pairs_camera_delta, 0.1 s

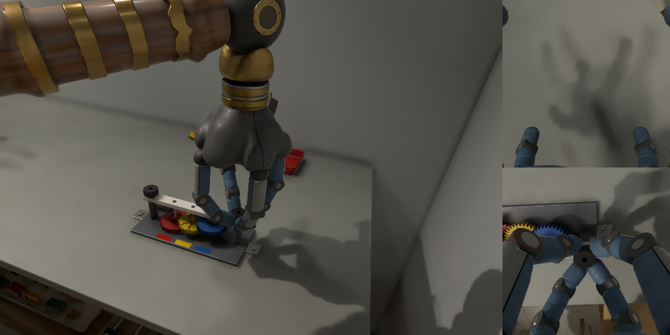R -18 72 481, -6 86 50, 38 48 -79, 18, tips 0 -21 179, 18 2 178, -3 17 178, -19 5 175. L -708 -151 658, 59 81 5, -19 19 -96, 195, tips 0 110 179, 110 0 179, 0 -110 179, -110 0 179. Base. Camera 374, 6 -86 -50

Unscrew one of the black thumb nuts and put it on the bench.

R: position x=-2 y=-2 z=+0 rotation rx=+1.4 ry=-22.1 rz=-12.7 grip=-14 thumb thumb_x=+0 thumb_y=+21 thumb_z=-12 index index_x=-28 index_y=-3 index_z=-18 middle middle_x=+5 middle_y=-28 middle_z=-19 ring ring_x=+17 ring_y=-5 ring_z=-9 | L: position x=+0 y=+0 z=+0 rotation rx=+0.0 ry=+0.0 rz=+0.0
